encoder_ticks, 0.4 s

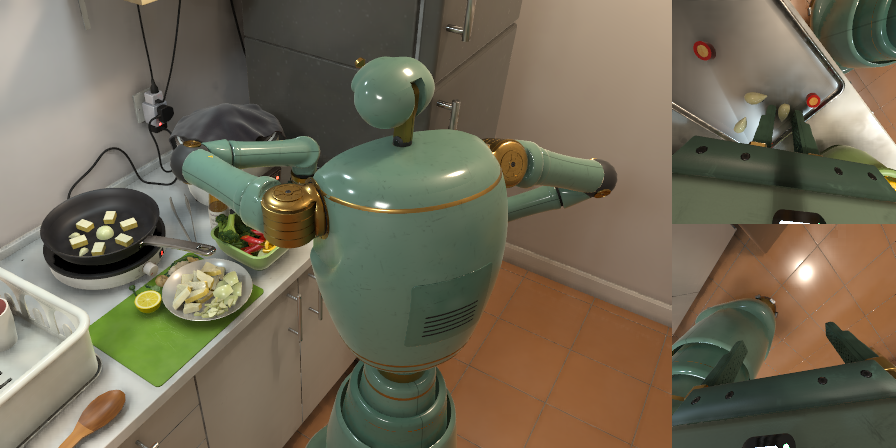R joints -17 74 -36 136 50 -77 84, 182 -321 711, 0 0 -100, 0 -100 0, 110. L joints 97 28 -102 115 111 -95 0, 404 82 879, -1 0 -100, -89 45 1, 24. Torso joints 287. Base. Camera -798 551 1869, 71 -33 -61, -41 -91 1
1855,2890,1638,3598,2621,1173,3008,110,3151,2366,884,3358,3310,973,2044,24,287,0,0,2048

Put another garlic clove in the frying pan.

1856,2889,1638,3598,2621,1173,3008,110,3151,2365,884,3356,3310,973,2042,11,287,0,0,2048
